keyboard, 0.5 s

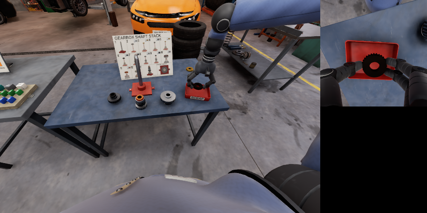R 247 458 546, -2 100 0, -98 -2 20, 55, tips 0 -39 169, 15 40 171, -15 38 170. Base. Camera 525, 0 77 63, 100 0 0

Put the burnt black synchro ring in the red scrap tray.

> d8 f21 w3 q1 x15
